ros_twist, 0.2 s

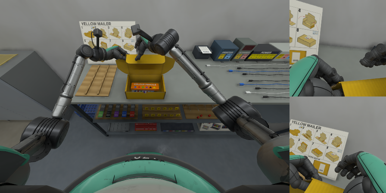R 583 39 1094, 29 51 -81, 94 -1 33, 60, tips 15 8 124, 21 83 126, 4 83 125, -12 83 121, -27 86 110. L 602 88 1043, 0 -82 -57, -100 1 -1, 0, tips 17 -38 125, 24 -50 125, 5 -52 124, -12 -52 122, -27 -50 109. Base. Head 0 50. Camera 100 0 1360, 60 0 -80, 0 -100 0

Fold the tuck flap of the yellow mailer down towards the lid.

right_twist: {linear: {x: 0.034, y: -0.003, z: -0.060}, angular: {x: -0.03, y: 0.61, z: 0.02}}
right_gripper: {position: 0.067}
right_thumb: {thumb_x: 0.000, thumb_y: 0.000, thumb_z: 0.000}
right_index: {index_x: 0.000, index_y: 0.000, index_z: 0.000}
right_middle: {middle_x: 0.000, middle_y: 0.000, middle_z: 0.000}
right_ring: {ring_x: 0.000, ring_y: 0.000, ring_z: 0.000}
right_little: {little_x: 0.000, little_y: 0.000, little_z: 0.000}
left_twist: {linear: {x: 0.000, y: 0.000, z: 0.000}, angular: {x: 0.00, y: 0.00, z: 0.00}}
left_gripper: {position: 0.000}
left_thumb: {thumb_x: -0.007, thumb_y: -0.003, thumb_z: 0.000}
left_index: {index_x: 0.000, index_y: 0.000, index_z: 0.000}
left_middle: {middle_x: 0.000, middle_y: 0.000, middle_z: 0.000}
left_ring: {ring_x: 0.000, ring_y: 0.000, ring_z: 0.000}
left_little: {little_x: 0.000, little_y: 0.000, little_z: 0.000}
cmd_vel: {linear: {x: 0.000, y: 0.000}, angular: {z: 0.00}}
head: {pan: 0.00, tilt: 0.00}
